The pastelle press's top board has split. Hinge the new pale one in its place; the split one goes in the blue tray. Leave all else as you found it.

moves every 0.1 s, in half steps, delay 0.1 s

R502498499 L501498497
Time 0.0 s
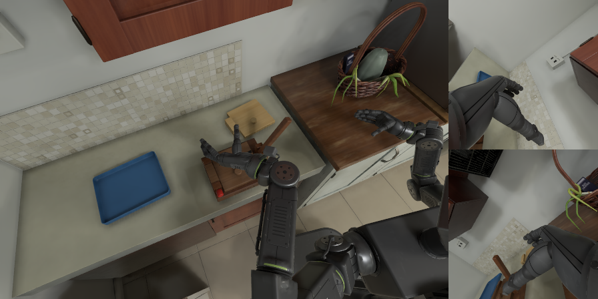C560 R613660364402499482482502598081t513490603i518589604m503590605r489590602l476588586e690725325 L487620332467499594593482532081t513510603i518411604m503411605r489410602l476412586e512619226

R502496499 L502494499
R502486499e500486500 L502484499e500486500
R501470497e499470498 L503470498e498470501
R502452496e499454498 L502452496e500454500
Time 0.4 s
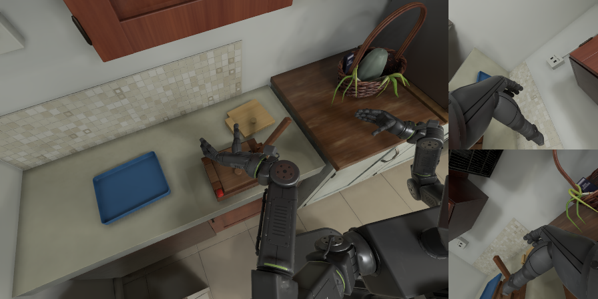C560 R613658365402499482482503598081t513490603i518589604m503590605r489590602l476588586e690725325 L487619332467499594593482532081t513510603i518411604m503411605r489410602l476412586e512618226

R502440496e499444505 L502440496e502446499
R503434498e499440510 L501434497e503444501
R502440499e500442507 L502438499e503444501
R502444499e499446503 L502444499e501446502
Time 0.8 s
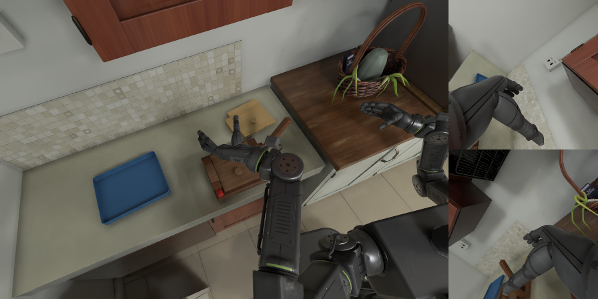C560 R613648364402499482482503598081t513490603i518589604m503590605r489590602l476588586e690716326 L487609332467499594593482532081t513510603i518411604m503411605r489410602l476412586e513610226

R501448497e500448500 L503448498e500448500
R501448497e500450500 L502448496e498450501
R501448497e500450500 L502448496e498450501
R502448499e500448500 L501446497e500448500
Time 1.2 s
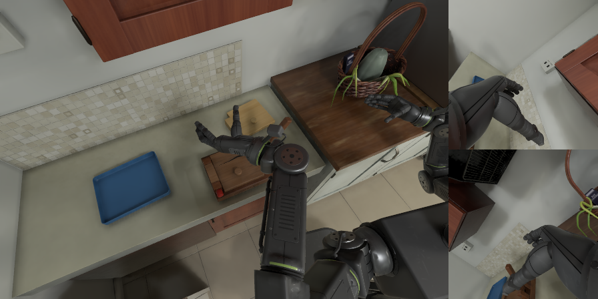C560 R613639364402499482482503598081t513490603i518589604m503590605r489590602l476588586e690707326 L487600332467499594593482532081t513510603i518411604m503411605r489410602l476412586e513601226

R502448499e500448500 L502446499e500448500
R502448499e500450500 L502448499e500448500
R502448496e499450498 L503450498e498450501
R502454496e500454493 L502456496e497450502
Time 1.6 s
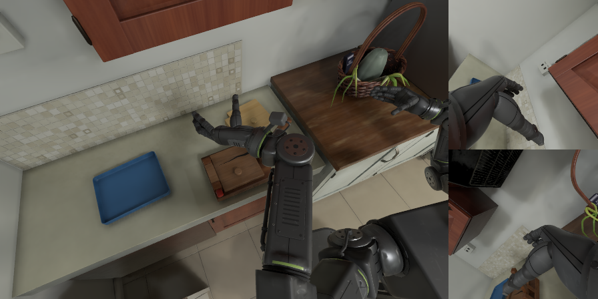C560 R613630365402499482482503598081t513490603i518589604m503590605r489590602l476588586e690698326 L487591332467499594593482532081t513510603i518411604m503411605r489410602l476412586e513592226

R502468496e502464487 L502466496e496458500
R502484499
hold
hold
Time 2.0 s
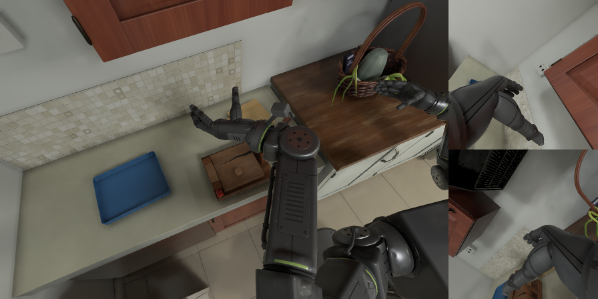C560 R613625364402499482482503598081t513490603i518589604m503590605r489590602l476588586e690691325 L487586332467499594593482532081t513510603i518411604m503411605r489410602l476412586e512585226

hold
hold
hold
B501501502
B504509511
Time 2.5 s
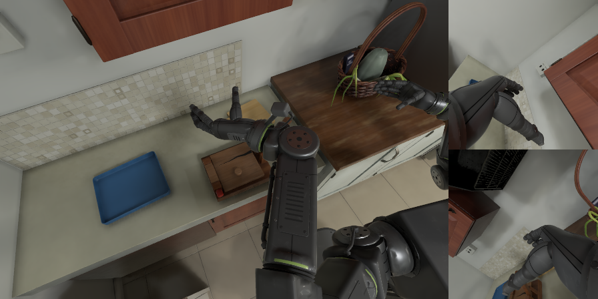C560 R613625365402499482482503598081t513490603i518589604m503590605r489590602l476588586e690691325 L487586332467499594593482532081t513510603i518411604m503411605r489410602l476412586e512585226

B508521526
B513534543
B517545557
B520553567
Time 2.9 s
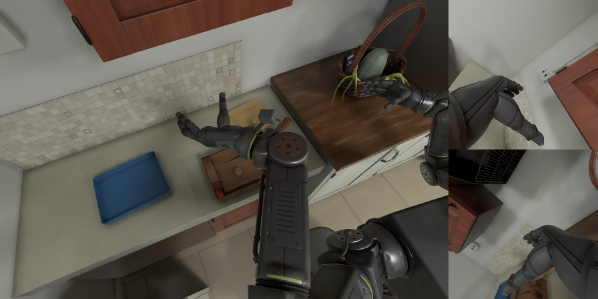C560 R600625365403498476475502597081t513490603i518589604m503590605r489590602l476588586e677691331 L477585324461499592591483539081t513510603i518411604m503411605r489410602l476412586e506585220

B521557572
B521557573
B519554568
B517547560
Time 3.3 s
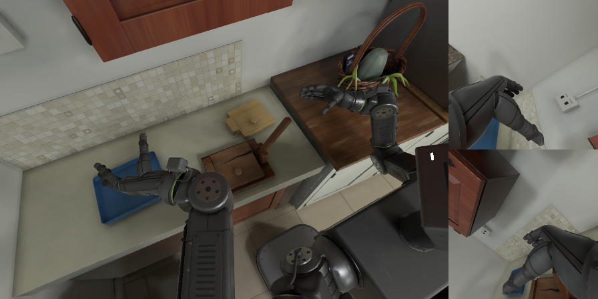C560 R552626362410499457457503590081t513490603i518589604m503590605r489590602l476588586e637691344 L438586298443499582581482556081t513510603i518411604m503411605r489410602l476412586e491585202

B514537547
B509524531
B504511514
hold
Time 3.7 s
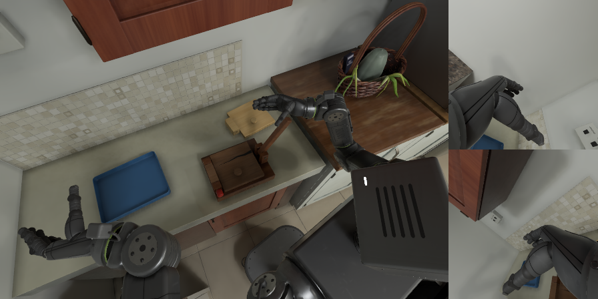C560 R519625353417499445445503583081t513490603i518589604m503590605r489590602l476588586e608691347 L416586273433499574573482566081t513510603i518411604m503411605r489410602l476412586e483584186

hold
hold
hold
hold
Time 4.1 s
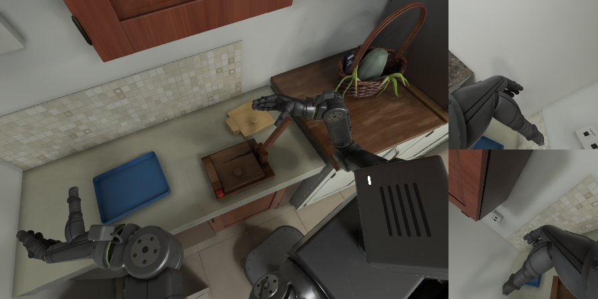C560 R521625353417498444444502583081t513490603i518589604m503590605r489590602l476588586e607691347 L419585273432499573572483567081t513510603i518411604m503411605r489410602l476412586e483584186

hold
hold
hold
L504498500
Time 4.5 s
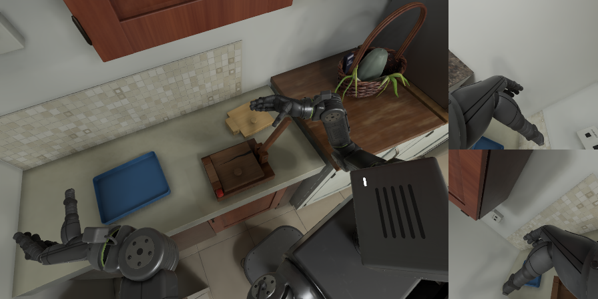C560 R519625353417499444444503583081t513490603i518589604m503590605r489590602l476588586e606691347 L417586273432499573572482567081t513510603i518411604m503411605r489410602l476412586e483585186

hold
hold
R501516513508496493500t500505501i500495501m500494500r500495500l500496502 L506512506497508488500t500495501i500505501m500506500r500506500l500504502
R503534528518494487500t500511501i500489501m500489500r500489500l500492504 L511524515494514474500t500489501i500511501m500511500r500511500l500508504
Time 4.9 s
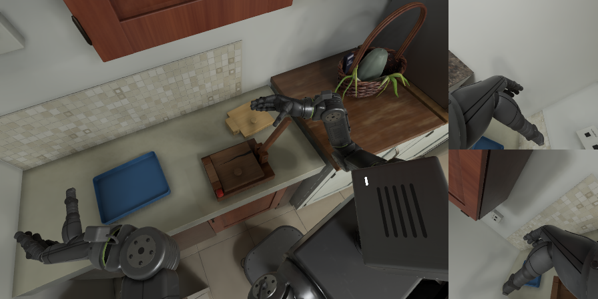C560 R520625353417499444444503583081t513490603i518589604m503590605r489590602l476588586e606691347 L417586273432499573572482567081t513510603i518411604m503411605r489410602l476412586e483585186

R504554546526490480500t500511501i500487501m500488500r500488500l500492504 L518534522490520464500t500489501i500513501m500512500r500512500l500508504
R504564554531488477500i500494500m500498500r500494500l500496502 L520536526491524461500i500506500m500502500r500506500
R504568558533486474500t500513501i500495501m500497500r500495500l501495502 L521538525491526461500t500487501i500505501m500503500r500505500l501505502
R502570559536486474500t500501500i500499500m500498500r500498500l501500500 L523538524494526462500t500499500i500501500m500502500r500502500l500499500
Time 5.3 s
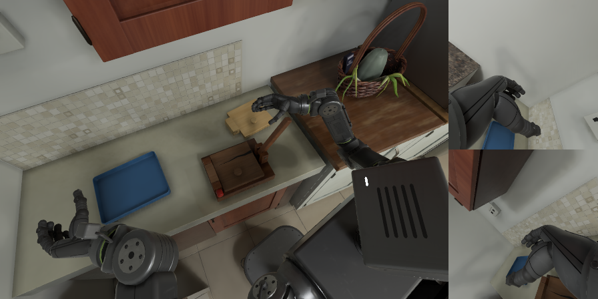C560 R520634360421514441440498580064t513501605i518576606m503579605r490578602l476580590e612689349 L419592276441514579575472560064t513499605i518424606m503421605r489422602l476420590e482585185

R501570557535488473500t500502500i500497500m500495500r500496500l500497501 L525538523496526461500t500498500i500503500m500505500r500504500l500503501
R501570557535488473500i500499499m500496500l500498501 L526536524498528462500i500501499m500504500r500502500
R503570556535488473500t501513499i500496500m500497500l500497501 L528534523499528463500t500488499i500504500m500503500
R501570557535486473500t502531495i500487499m500492499 L530532524502530464500t502469495i500513499m500508499
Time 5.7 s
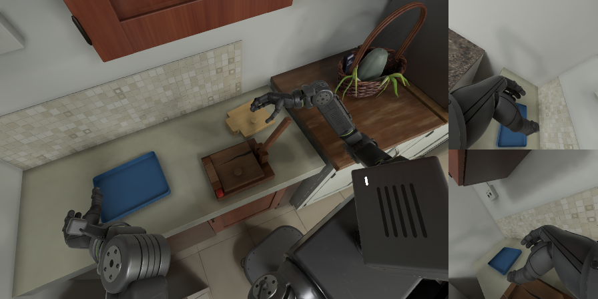C560 R520647370430538440433492574057t513505605i518574606m503575605r490575602l477577591e616684353 L424599281459528587575456550057t513495605i518426606m503425605r490425602l477423591e479589184

R500570556534486475500t500502500i500498500m500498500e508468525 L532530523504528463500t500498500i500502500m500502500
R500570556534488475500t499488500i500504500m500501500e508464525 L533530525505528462500t500511500i500496500m500499500
R502570555536488474500 L535528524507528464500
R502570555535488473500 L535526524509528464500
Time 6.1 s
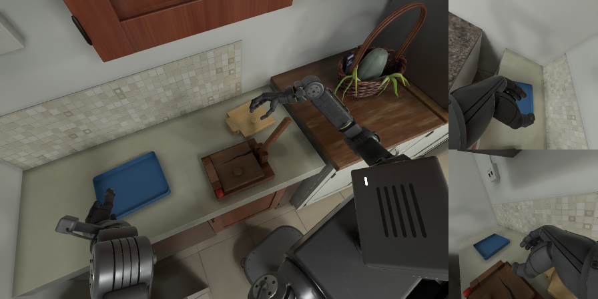C560 R520660380442560444425489565043t513515605i518569606m503572605r490574602l477575591e617679357 L429605286481533593570439536043t513485605i518431606m503428605r490426602l477424591e474595184

R500572556535488473500e494468525 L536524523512528465500
R499572554535488473500e493468523 L536522523514528464500
R500572556536488474500e487472521 L536520523514526464500
R502570555536488474500 L536520523516526465500
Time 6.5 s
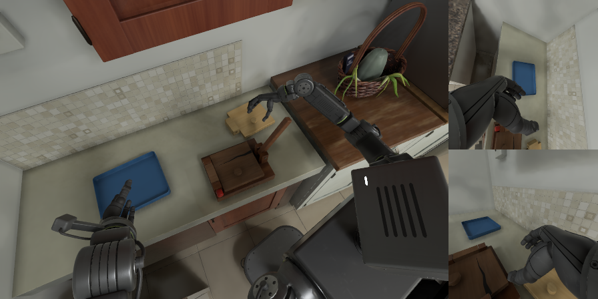C560 R520673390457578455419488557056t512505604i518573606m503574605r490574602l477575591e616674361 L436609290503528596560423521055t513494604i518427606m503426605r490426602l477424591e467603184

R502572555536488474500 L535518521518524464500
R499572554535488473500 L535516521521522465500
R498574552535488473500 L533514520523520464500
R498572552535486473500 L533512520523518464500
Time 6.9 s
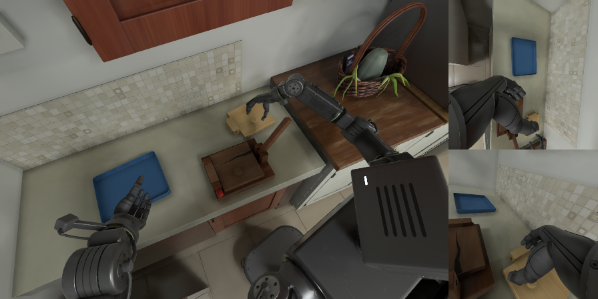C560 R521687400474592470413491548056t512505604i518573606m503574605r490574602l477575591e612671363 L442612294522515596544410504055t513494604i518427606m503426605r490426602l477424591e461613186

R500572551536486474500 L532510518525516464500
R500570551534488475500 L529510518525512464500
R500564547533490478500 L526510517527510463500
R500556539528490481500 L524508516527508463500
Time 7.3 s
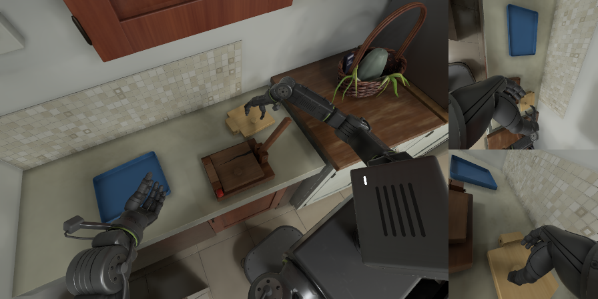C560 R521700410491599488408496539056t512505604i518573606m503574605r490574602l477575591e606670364 L448614298532495595523403487055t513494604i518427606m503426605r490426602l477424591e459618185

R501536525518494487500 L521508516527504463500
L518508515526502461500
R501502502503500498500 L516512516524500462500
L514514515524496462500
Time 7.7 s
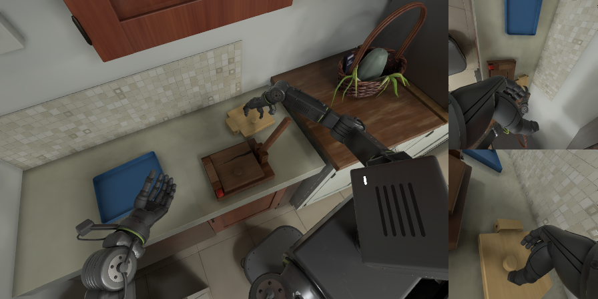C560 R521707416500600499406500535056t512505604i518573606m503574605r490574602l477575591e602670365 L451614301531473591500404471055t513494604i518427606m503426605r490426602l477424591e460620184

L508516514523492461500
L505516513523490461500
L503518512521490460500
L502522511519488461500
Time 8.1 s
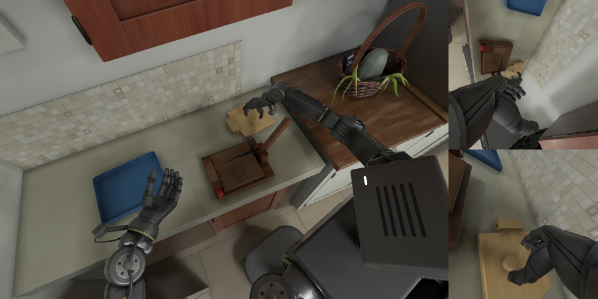C560 R521707416500600500406500535056t512505604i518573606m503574605r490574602l477575591e602670365 L452616304519453586480412457055t513494604i518427606m503426605r490426602l477424591e460623184

L499526510516484460500
L497530511513482460500
L495534512509482460500
L494538510506482459500
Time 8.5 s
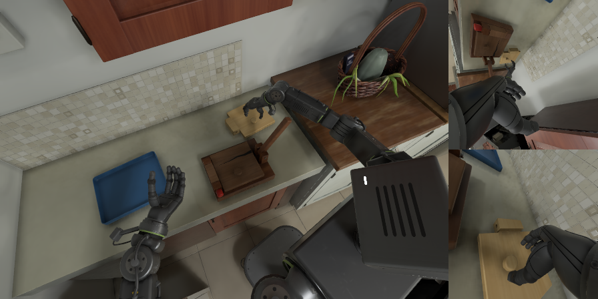C560 R521707416500600500406500535056t512505604i518573606m503574605r490574602l477575591e602670365 L451620306499442581464424446055t513494604i518427606m503426605r490426602l477424591e459628184

L493542509504482460500
L494544506501480462500
L496548505498482462500
L497552506496482461500
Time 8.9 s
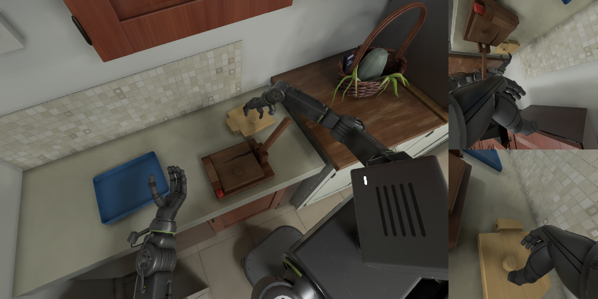C560 R521707416500600500406500535056t512505604i518573606m503574605r490574602l477575591e602670365 L448627308476442578454436438055t513494604i518427606m503426605r490426602l477424591e458636185

L501552509494486462500
L504552511492488463500e500558516
L505554509490488464500e493508509
L506558506489488462500e488478507
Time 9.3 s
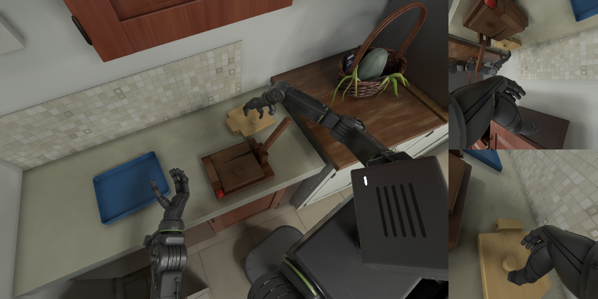C560 R521707416500600500406500535056t512505604i518573606m503574605r490574602l477575591e602670365 L447637309457452576447445435055t513494604i518427606m503426605r490426602l477424591e459651187

L506564503488488460500e482458506
L511568503487490459500e479456512
L512570505485490458500e477456516
L516572504482494457500e476462523
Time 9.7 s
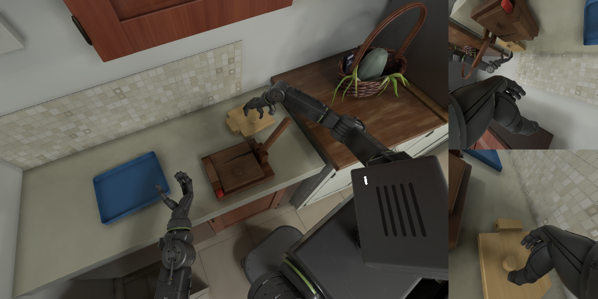C560 R521707416500600500406500535056t512505604i518573606m503574605r490574602l477575591e602671365 L447648310442469575440454435055t513494604i518427606m503426605r490426602l477424591e457647188

L518574503482496457500e476464523
L523576503481498456500e476464526
L526574501481500456500e475466529
L531574501482502457500
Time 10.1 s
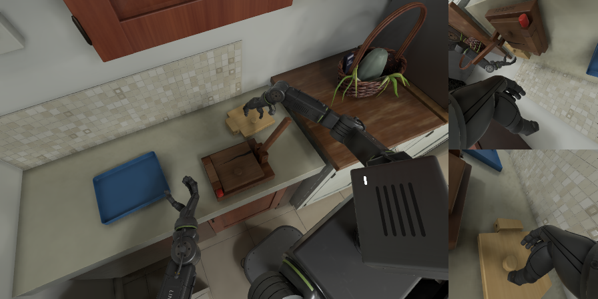C560 R521707416500600500406500535056t512505604i518573606m503574605r490574602l477575591e602671365 L450662311435492575431464437055t513494604i518427606m503426605r490426602l477424591e454641191

L533574501484506456500
L538572501485508455500
L539572500485510455500
Re496500500 L543570498486512457500e482494532
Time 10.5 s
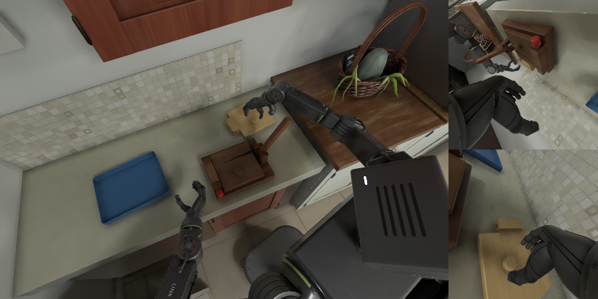C560 R521707416500600500406500535056t512505604i518573606m503574605r490574602l477575591e602671365 L455676311438516576422478441055t513494604i518427606m503426605r490426602l477424591e450636196

L546566499489514458500e486504531
Re497500499 L548562499493514456500e486516527
L548558499494516455500
L548556499497516455500
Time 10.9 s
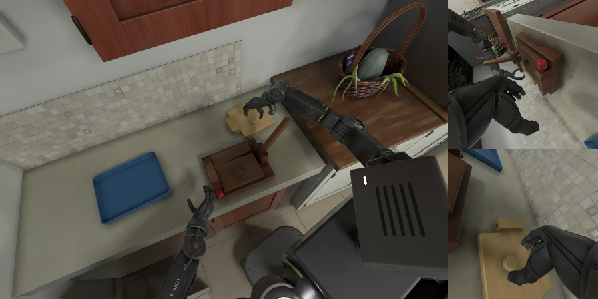C560 R521707416500600500406500535056t512505604i518573606m503574605r490574602l477575591e602671364 L463688311450536579414495449055t513494604i518427606m503426605r490426602l477424591e447636201

L550556498498516457500
L552552497502516457500
L554548496504518456500
L554544496509518455500
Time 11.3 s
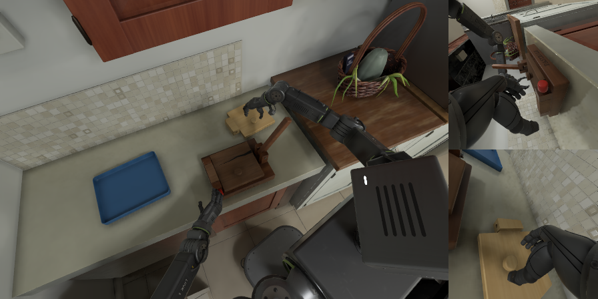C560 R521707416500600500406500535056t512505604i518573606m503574605r490574602l477575591e602671364 L471698312468547582412517456055t513494604i518427606m503426605r490426602l477424591e445640206

L551538496508518458500
L537524497506512471500
L520512498503506485500
hold
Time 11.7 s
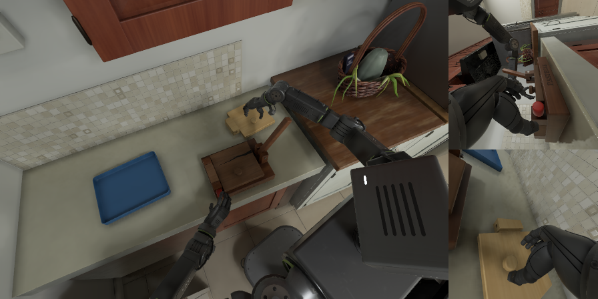C560 R521707416500600500406500535056t512505604i518573606m503574605r490574602l477575591e602671364 L480705311488548587415540466055t513494604i518427606m503426605r490426602l477424591e443644214

hold
hold
L502498499
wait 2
L502496499
hold
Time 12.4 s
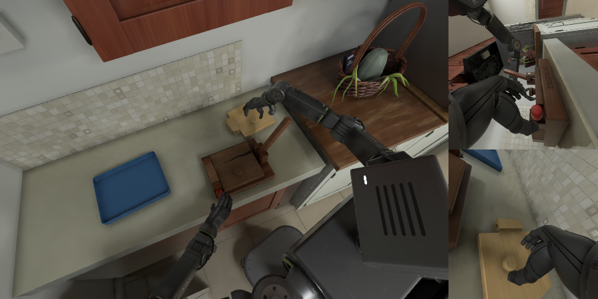C560 R521707416500600500406500535056t512505604i518573606m503574605r490574602l477575591e602671364 L481706311490548587416542467055t513494604i518427606m503426605r490426602l477424591e443644214

hold
R503498498
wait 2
R502498499 L503508512t500494500i500504500m500505500r500505500l500506500
L502516527i500509500
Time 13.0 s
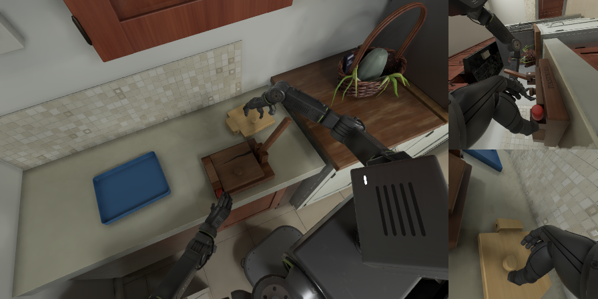C560 R521707416500600500406500535056t512505604i518573606m503574605r490574602l477575591e602671364 L481705311490548587416542467055t513494604i518427606m503426605r490426602l477424591e443644214

L501522537i500505500m500505500r500505500l500506500
L499520538501500502500t500495500i500504500m500505500r500505500l500504500
L498518532t499500500i500501500m500502500r500505500
L499514526t500489499i500507499m500502500l500502500
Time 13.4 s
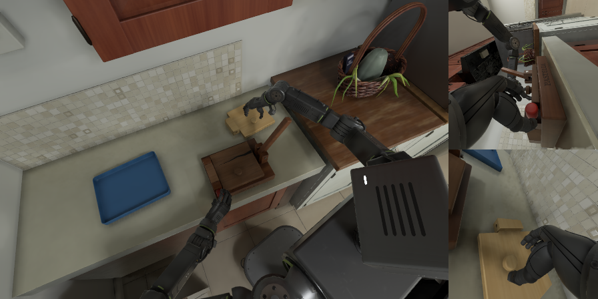C560 R521707416500600500406500535056t512505604i518573606m503574605r490574602l477575591e602671364 L480709317490548587416542467043t513488604i518433606m503432605r490432602l477432591e441647221

L498508517t500499500i500502500m500502500
Lt501490499i500506499m500504499
Lt500503500i500498500m500502500
hold
